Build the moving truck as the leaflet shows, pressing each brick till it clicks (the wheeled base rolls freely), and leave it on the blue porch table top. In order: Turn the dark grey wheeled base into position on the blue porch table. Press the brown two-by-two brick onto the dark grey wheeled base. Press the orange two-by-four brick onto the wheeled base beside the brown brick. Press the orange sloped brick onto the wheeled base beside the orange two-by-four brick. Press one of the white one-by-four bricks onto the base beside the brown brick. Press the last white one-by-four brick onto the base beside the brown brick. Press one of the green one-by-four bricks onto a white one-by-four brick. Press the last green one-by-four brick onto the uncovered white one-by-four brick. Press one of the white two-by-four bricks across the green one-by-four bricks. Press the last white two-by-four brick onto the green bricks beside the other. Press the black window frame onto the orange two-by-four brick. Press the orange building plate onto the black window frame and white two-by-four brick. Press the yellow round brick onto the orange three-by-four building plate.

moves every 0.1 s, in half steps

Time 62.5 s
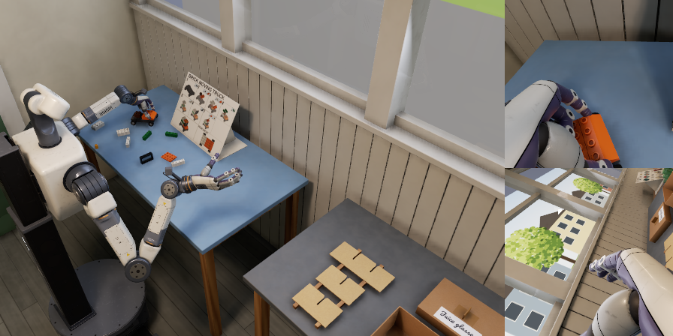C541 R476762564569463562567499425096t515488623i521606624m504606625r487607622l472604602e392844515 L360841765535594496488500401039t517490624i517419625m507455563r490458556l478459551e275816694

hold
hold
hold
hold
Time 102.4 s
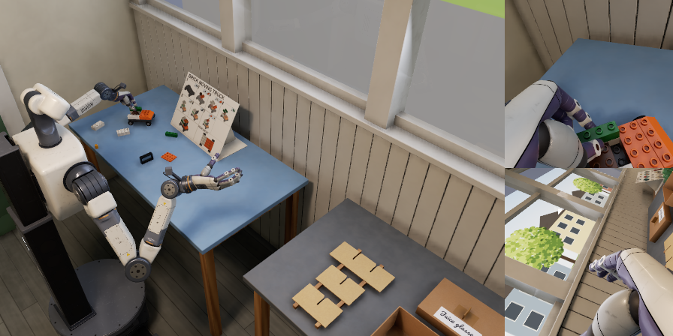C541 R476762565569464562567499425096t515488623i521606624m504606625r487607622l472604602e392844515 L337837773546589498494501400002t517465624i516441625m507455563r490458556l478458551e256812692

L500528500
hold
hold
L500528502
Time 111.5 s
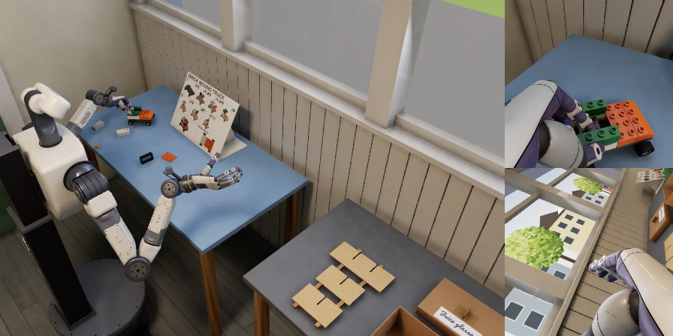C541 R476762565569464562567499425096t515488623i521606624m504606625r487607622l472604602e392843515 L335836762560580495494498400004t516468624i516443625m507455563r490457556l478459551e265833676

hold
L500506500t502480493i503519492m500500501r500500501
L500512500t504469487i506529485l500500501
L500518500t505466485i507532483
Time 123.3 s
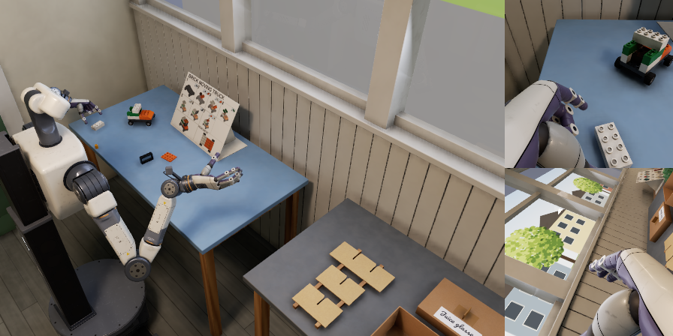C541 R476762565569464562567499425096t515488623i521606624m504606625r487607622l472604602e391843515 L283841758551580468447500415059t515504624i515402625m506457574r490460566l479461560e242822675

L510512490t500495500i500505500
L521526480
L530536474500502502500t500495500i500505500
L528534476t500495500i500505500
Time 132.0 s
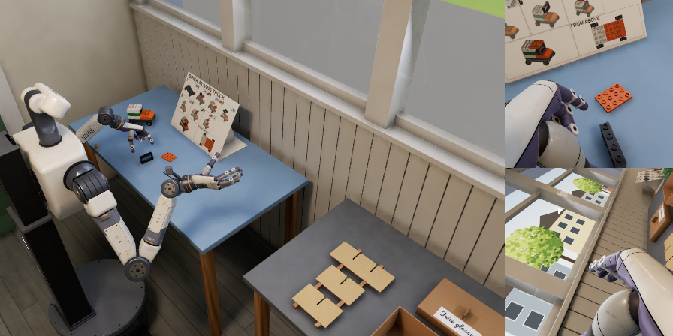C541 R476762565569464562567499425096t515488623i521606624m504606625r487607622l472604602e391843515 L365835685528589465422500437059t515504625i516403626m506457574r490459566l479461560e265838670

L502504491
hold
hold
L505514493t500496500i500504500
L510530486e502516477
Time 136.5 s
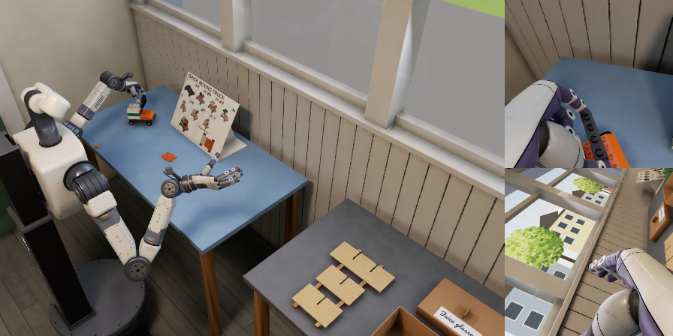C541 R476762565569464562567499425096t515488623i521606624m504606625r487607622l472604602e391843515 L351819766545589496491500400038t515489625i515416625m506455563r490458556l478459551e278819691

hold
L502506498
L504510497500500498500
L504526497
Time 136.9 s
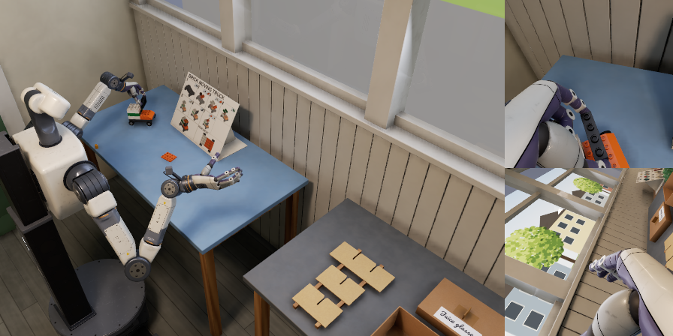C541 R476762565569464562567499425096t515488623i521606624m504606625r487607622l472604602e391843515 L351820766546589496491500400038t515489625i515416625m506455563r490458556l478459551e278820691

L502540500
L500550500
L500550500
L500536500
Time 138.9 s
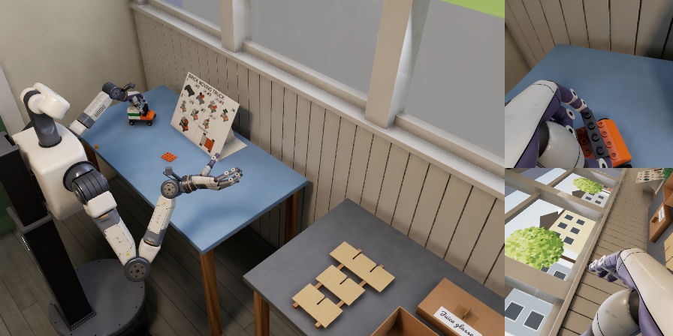C541 R476762565569463562567499425096t515488623i521606624m504606625r487607622l472604602e391843515 L351833766547588496491500400037t517488624i516416625m506455563r490457556l478458551e277825686

L502518502
L502512502
L502506502
L500500500
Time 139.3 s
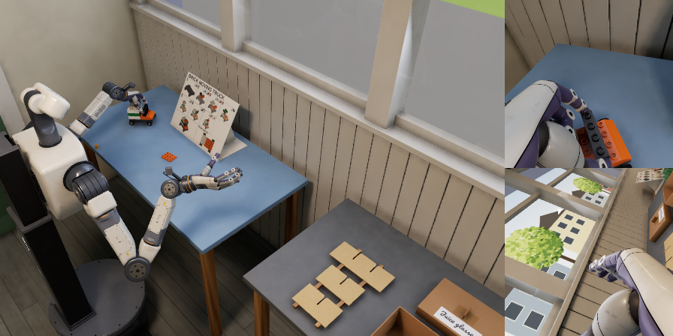C541 R476762565569464562567499425096t515488623i521606624m504606625r487607622l472604602e391843515 L352832766547588496491500400037t517488625i516416625m506455563r490457556l478458551e277825687

L500500500
hold
hold
hold
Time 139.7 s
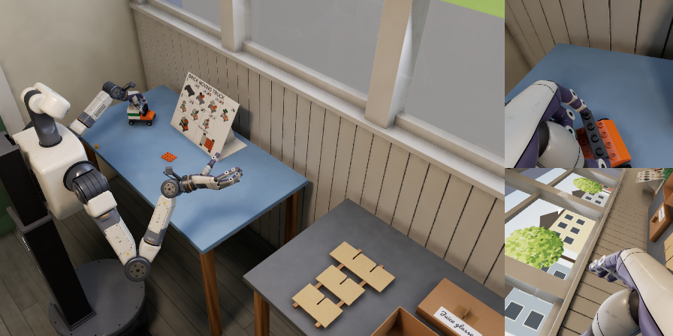C541 R476762565569464562567499425096t515488623i521606624m504606625r487607622l472604602e391843515 L351832766546589496491499400037t516488625i516416625m506455563r490457556l478458551e277825687

Lt500468493i502532494
Lt500471495i502528496m500500501
Lt499489501i501510502m500501503r500500501
Lt500505502i501491502m500501506r500501504l500501501
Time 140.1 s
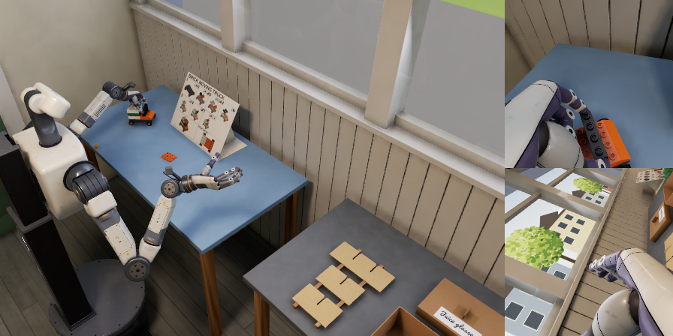C541 R476762565569464562567499425096t515488623i521606624m504606625r487607622l472604602e391843515 L352832766546589496491500400038t515488625i515415626m506456564r490457556l478458551e277825687

Lt500520500i500481499m500499507r500503505l501502505
Li500483497m500499507r500501505l501502507
Lt500518497i500487497m500500506r500501503l500501504
Lm500501504r500500504l500500502
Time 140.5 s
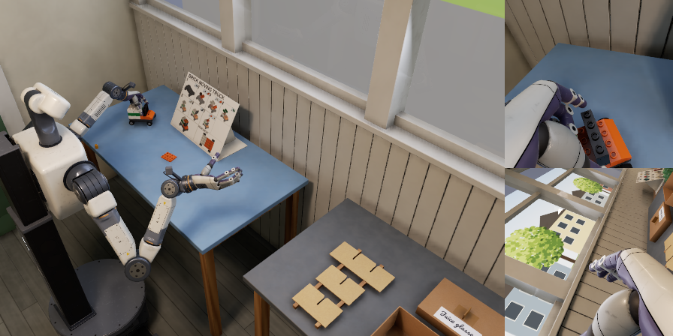C541 R476762565569464562567499425096t515488623i521606624m504606625r487607622l472604602e391843515 L352832766546589496491500400067t515508624i515397624m506456572r490460562l479460557e277825687

Ll500500502
Lr499500504l501501502
L500498500t500491501i500505501r499499504
L500484500t500485502i500512501r500500502
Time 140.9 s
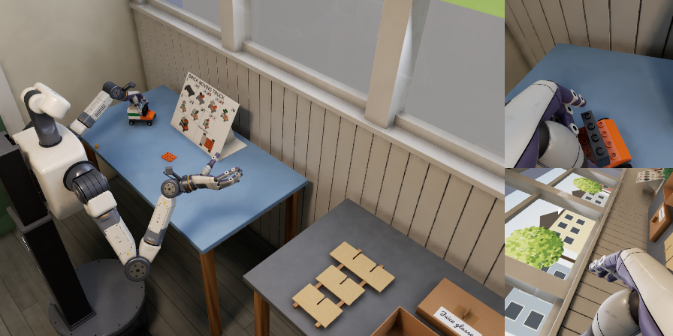C541 R476762565569464562567499425096t515488623i521606624m504606625r487607622l472604602e391843515 L351832766546589496491500400069t515511623i515398625m506456574r490460566l479461559e277825687

L503468495i500512500
L520460468501506506500r500500499
L537464436500514512500i500509488
L553478411501520518500i500505492
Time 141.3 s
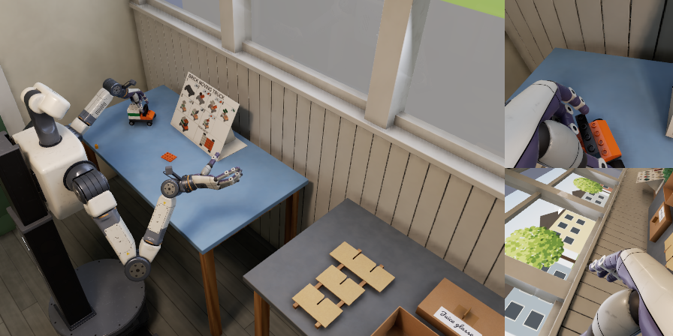C541 R476762565569464562567499425096t515488623i521606624m504606625r487607622l472604602e391843515 L355826760543590494488500401046t515496626i515413623m506456574r490460566l479461559e278824688

L559492402504522520500t500513498i500504492
L562506397504524520500t500503499i500501499
L560510397503524518500t501487500i501511498m500500498r500500498l500499499
L560514395503522518500t500493499i500502496m500501500r500499500l500500501
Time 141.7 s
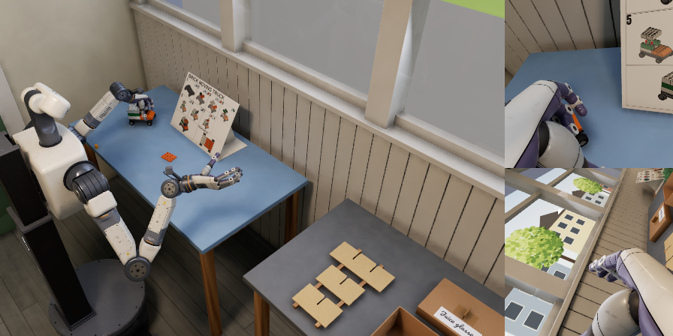C541 R476762565569464562567499425096t515488623i521606624m504606625r487607622l472604602e391843515 L365826740530595491473500404045t515498625i516419616m506456574r490460566l479461559e283825687

L560516395505522517500t500495495m500500501r500500501l500500501
L560520395507522517500t499499491m500500501r500500501
L558522398507522517500t499497491
L558526398507520517500t500496491
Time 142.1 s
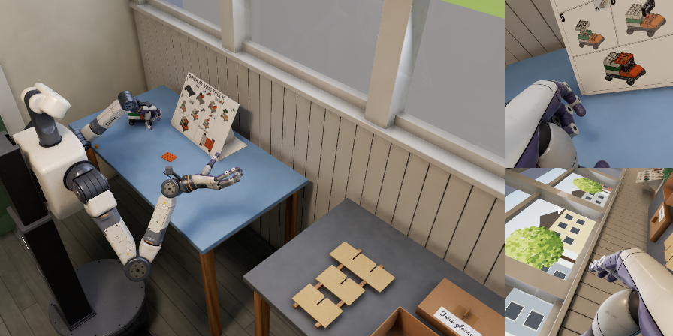C541 R476762565569464562566499425096t515488623i521606624m504606625r487607622l472604602e391843515 L376830720517598493460500409038t515491617i515419612m506456574r490460566l479461560e290828684

L558528398507520517500t500493497i500504499r500500499l500500499
L558534398507520515500t501487500i501512497m500500497r500500497l500500498
L557534400506520513500t500499498i499500500m500500499r500500499l501500500
L550536409506518513500t500503497i500495501m500500501r500500501e543508478
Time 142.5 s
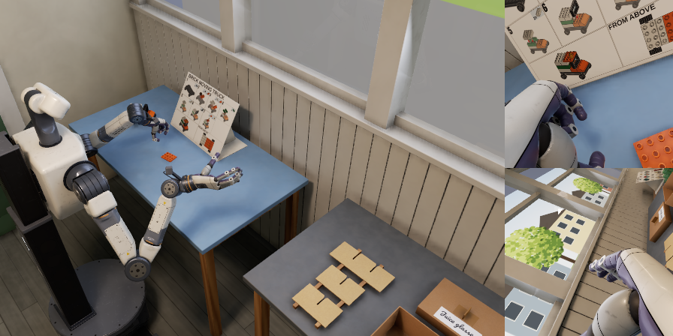C541 R476762565569464562566499425096t515488623i521606624m504606625r487607622l472604602e391843515 L387836700506600496448500415025t515481614i516426610m506456573r490460564l478461559e299831679

L544536421506514511500m500500502l500500501e537506479
L533532439505510507500
L523526457503506504500i500499500
L511514480
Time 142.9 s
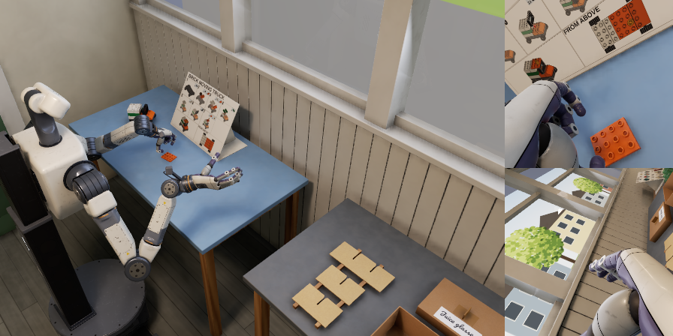C541 R476762565569464562567499425096t515488623i521606624m504606625r487607622l472604602e391843515 L393842688501600500441500419035t515487611i516419612m506456574r490460566l478461560e305832675

hold
hold
hold
L500514500
L500528500
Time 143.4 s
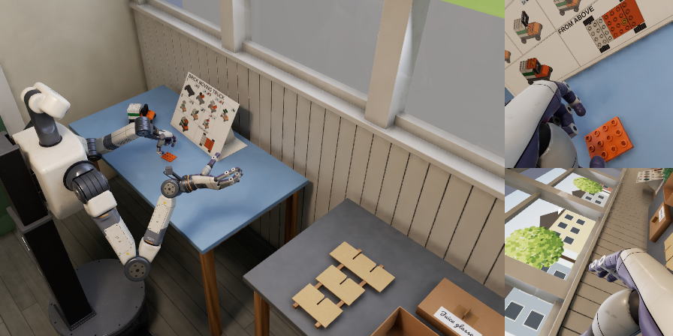C541 R476762565569464562567499425096t515488623i521606624m504606625r487607622l472604602e391843515 L394843687501600500441500419035t515487611i516419612m506456574r490460566l478461560e305833675

L500542500500502502500
L500542502
L500540500
L500532500
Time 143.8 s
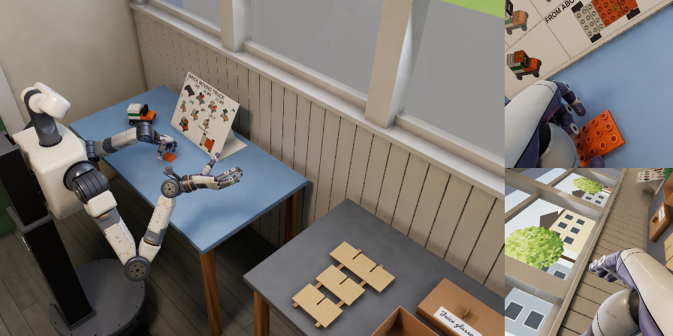C541 R476762565569464562567499425096t515488623i521606624m504606625r487607622l472604602e391843515 L394851687499600500441500420035t515487611i516419612m506456574r490460566l478461560e302835673

L500522500
L500514500
L500508500
hold
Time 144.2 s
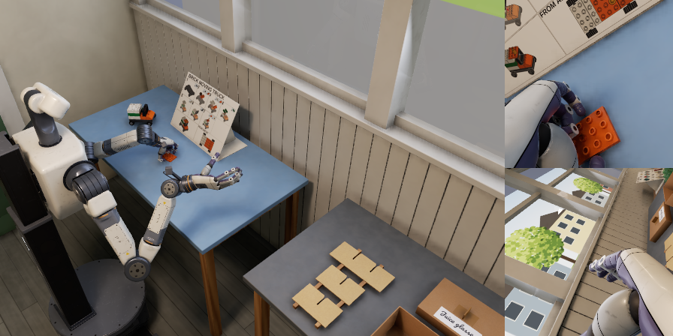C541 R476762565569464562567499425096t515488623i521606624m504606625r487607622l472604602e391843515 L394854687500600500441500420035t515487611i515419612m506456574r490460566l478461560e302835672

hold
Lt501495496i501505496
hold
L500504500i501505497
Lt500496498i500504499
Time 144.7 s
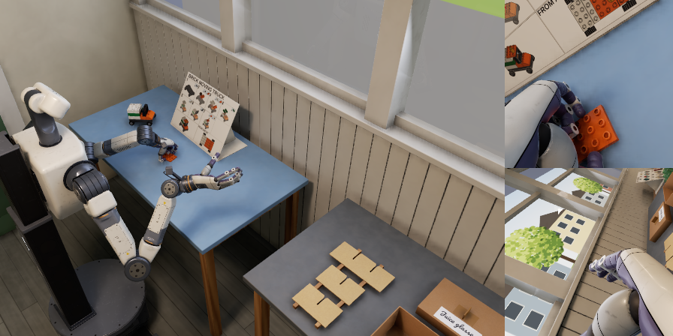C541 R476762565569464562567499425096t515488623i521606624m504606625r487607622l472604602e391843515 L394855687500600500441500420028t516483607i516423608m506456574r490460566l478461560e301836672

L500500500t500498499i500502499
L500502500t500496499i500504499m500500498r500500498l501500499
L500506500m500500497r500500497l501500497
L500506500m500500497
L500508500m500500497r500500497l500500497
Lm500500497r500500497l500499498
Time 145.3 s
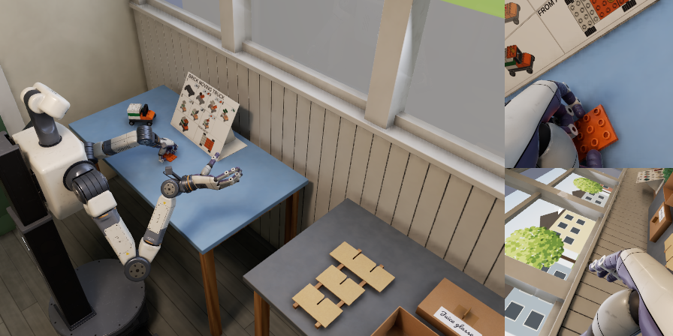C541 R476762565569464562567499425096t515488623i521606624m504606625r487607622l472604602e391843515 L394855687500600500441500420026t516481606i516424607m506456570r490460562l479461556e301836672

L500506500m500500497r500499498
Lt501496500i501505499m500500497r500499498l500499498
hold
Lt500495499i501506498m500500497r500499498l500499498
hold
Lt500494499i501507498m500500497r500499497l500499498
hold
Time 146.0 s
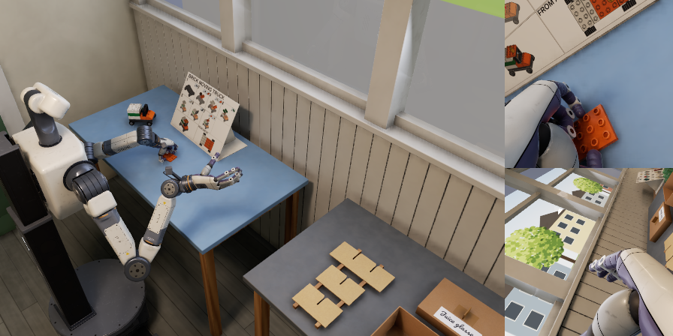C541 R476762565569464562567499425096t515488623i521606624m504606625r487607622l472604602e391843515 L394855687500600500441500420026t516481606i516424607m506456565r490458558l478459553e301836672

hold
L498486502i501507499m500499499r499499499l500500499
L495468507
L487440527500510500500
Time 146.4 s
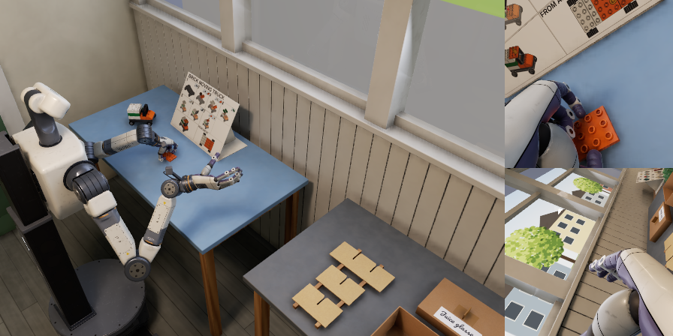C541 R476762565569464562567499425096t515488623i521606624m504606625r487607622l472604602e391843515 L394852687500600500441500420027t516481607i516424608m506455563r490457557l478459551e302835673

L472424548500520500500
L459422573500530500500
L449432587500536500500
L442446596500538500500
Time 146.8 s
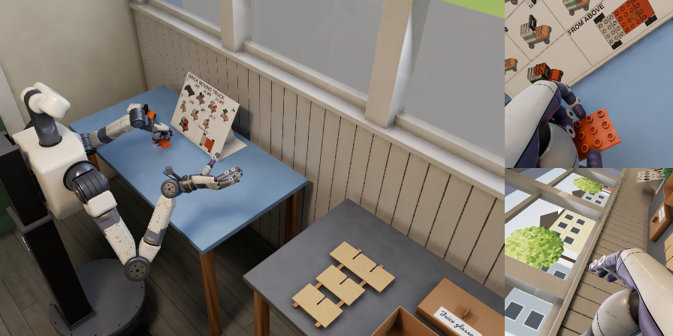C541 R476762565569464562567499425096t515488623i521606624m504606625r487607622l472604602e391843515 L387839699499600500427500431027t516481607i517424608m506455563r489457556l478459551e295829682

L440454603500540498500
L440464603498540498500
L438470605500540500500
L438476607500540500500
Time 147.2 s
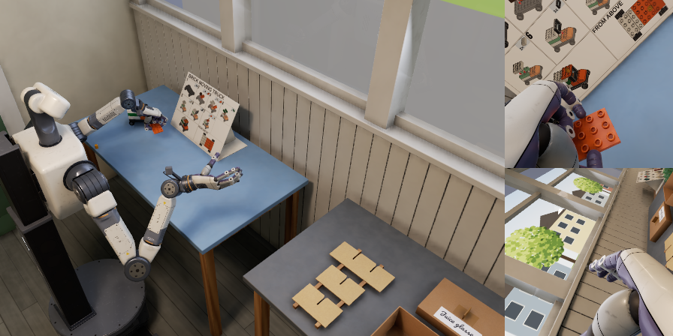C541 R476762565569464562567499425096t515488623i521606624m504606625r487607622l472604602e391843515 L375831719500600500412500453027t516481607i517424608m506455563r489457556l478459551e283820691

L436480607500538500500
L437484609500538500500
L436488607500540500500
L438494607500540500500
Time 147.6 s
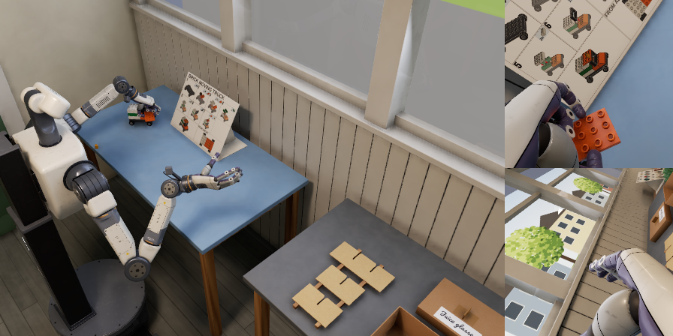C541 R476762565569464562567499425096t515488623i521606624m504606625r487607622l472604602e391843515 L363827740499600500403499478027t516481607i517424608m506455563r489457556l478459551e277811697

L436496607500538500500
L441500600502534500500
L446504591502532500500
L460508568502524500500
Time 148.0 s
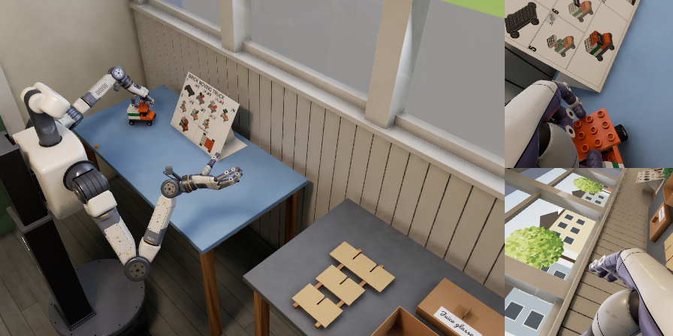C541 R476762565569464562567499425096t515488623i521606624m504606625r487607622l472604602e391843515 L352827760500600500400500501027t516481607i517424608m506455563r489457556l478459551e281802702

L472508546500514500500
L486506523500506502500
L494502509
hold
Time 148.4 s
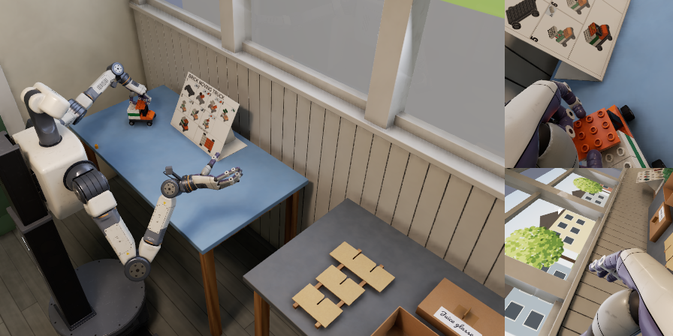C541 R476762565569464562567499425096t515488623i521606624m504606625r487607622l472604602e391843515 L348828766500600500400500508027t516481607i517424608m506455563r489457556l478459551e285797703

hold
L500502502492500499500
L501504504480500502500
L503506504474500501500
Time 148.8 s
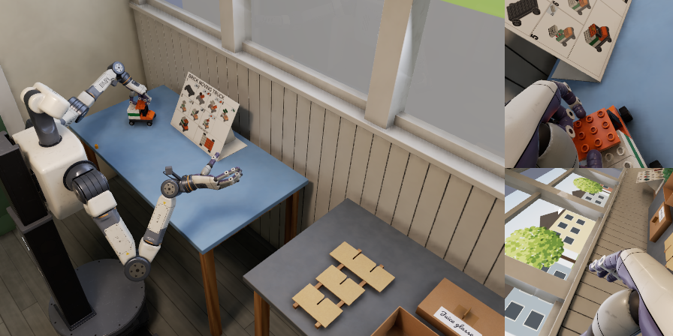C541 R476762565569464562567499425096t515488623i521606624m504606625r487607622l472604602e391843515 L348829766499600492400500508027t516481607i517424608m506455563r489457556l478459551e289794704

L503506504472500503500
L501504504476500502500
L500500500484500501500e572402503
L499502494492500501500
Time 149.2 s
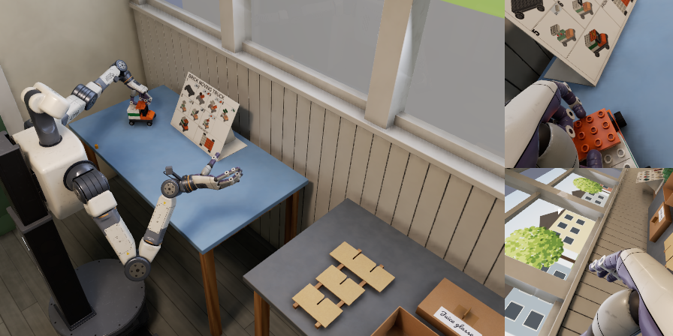C541 R476762565569464562566499425096t515488623i521606624m504606625r487607622l472604602e391843515 L348829766499597477400501508027t516481607i517424608m506455563r489457556l478459551e302778705

L499508494
L498512498
L498512500
hold
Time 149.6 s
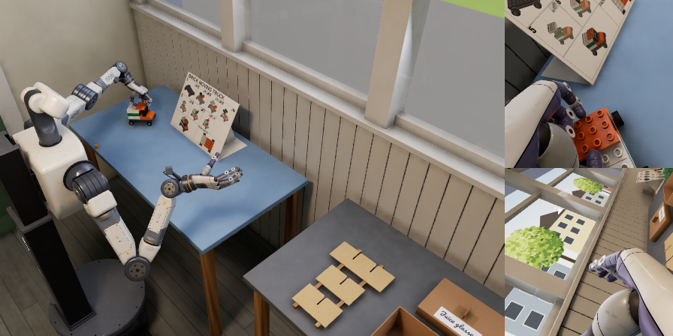C541 R476762565569464562567499425096t515488623i521606624m504606625r487607622l472604602e391843515 L348831766498597477400500508027t516481607i516424608m506455563r489457556l478459551e303778705

hold
L500506500
hold
hold
hold
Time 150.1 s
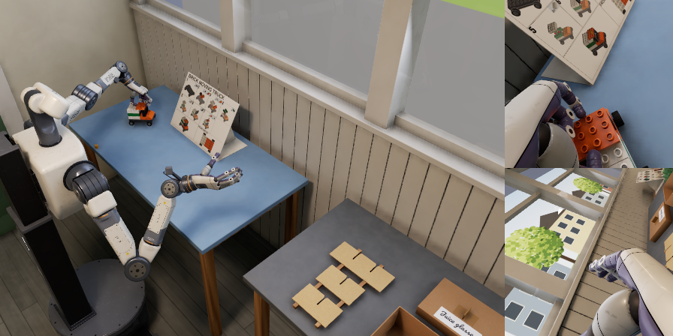C541 R476762565569464562567499425096t515488623i521606624m504606625r487607622l472604602e391843515 L348831766498597477400500508027t516481607i516424608m506455563r489457556l478459551e303778705

L500508500t501490498i501511496m500500501
L500514498t502483496i503517493l501500501
L500520498t502480495i503519492l501500500
L498524498t502479494i503520492m500500499
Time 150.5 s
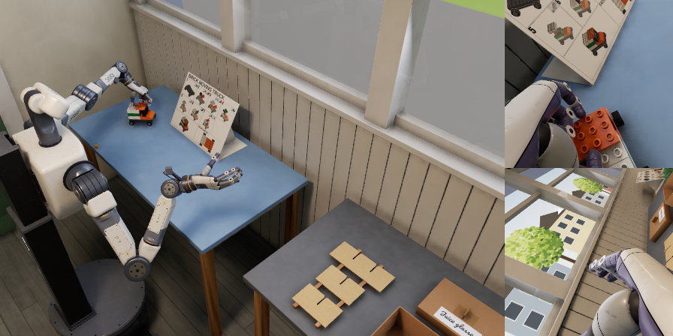C541 R476762565569464562567499425096t515488623i521606624m504606625r487607622l472604602e391843515 L348831766499597478400501508027t516481607i516424607m506455564r489457557l478459551e303779705

L498524498
L498526498
hold
hold
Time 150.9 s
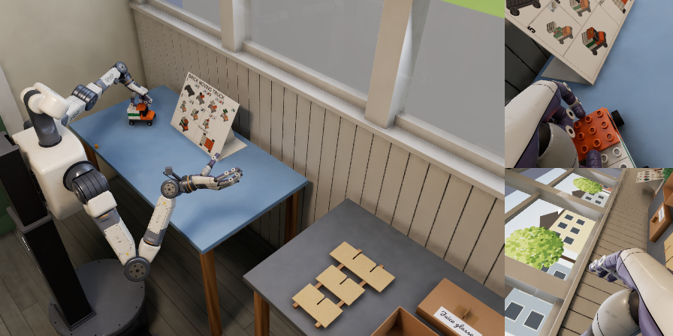C541 R476762565569464562567499425096t515488623i521606624m504606625r487607622l472604602e391843515 L349832766499598478400501508027t516481607i516424607m506455563r489457557l478459551e303779705

hold
L498524498
L498528498
L497530496
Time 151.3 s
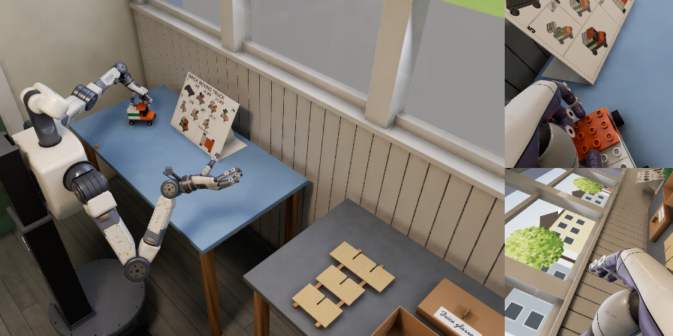C541 R476762565569464562567499425096t515488623i521606624m504606625r487607622l472604602e391843515 L349832766499598478400501508027t516481607i516424607m506455563r489457557l478459551e303779705

hold
L495532497
L495532497
hold
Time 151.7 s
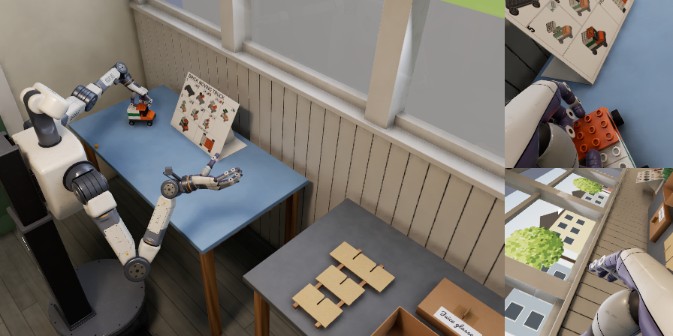C541 R476762565569463562567499425096t515488623i521606624m504606625r487607622l472604602e391843515 L348832766499598479400501508027t516481606i516424607m506455563r489457557l478459551e303780705

hold
L498504500t502484496i503517495
L498504498t501494499i501507499
L500502498t500501500i500499500
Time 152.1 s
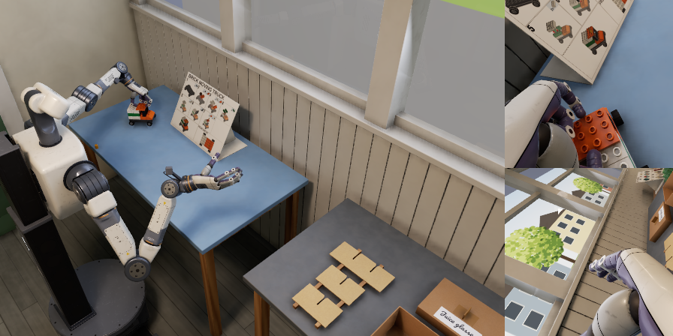C541 R476762565569464562567499425096t515488623i521606624m504606625r487607622l472604602e391843515 L348832766498597478400500508027t516481607i516424607m506455563r489457557l478459551e302780705

L497498496t499503500i499497501
L498484498t499503501i499497502
L500472500
L500468500t500502501m500501505r500501504l500501503
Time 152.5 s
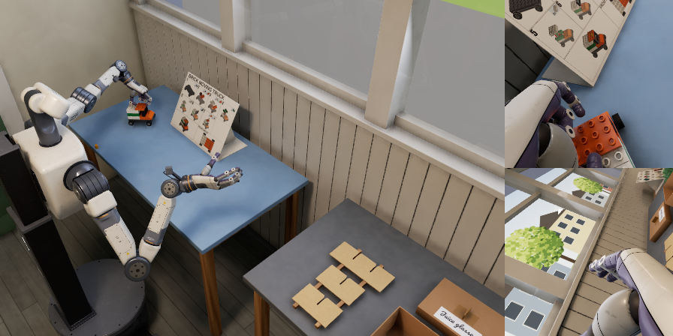C541 R476762565569464562567499425096t515488623i521606624m504606625r487607622l472604602e391843515 L348828765498597477400500508031t515484608i516421609m506455563r489457557l478459551e300782705

L500476500m500500506
L500486500m500500506l501503504
Lm500500506r501502504l501501505
Lm500501505
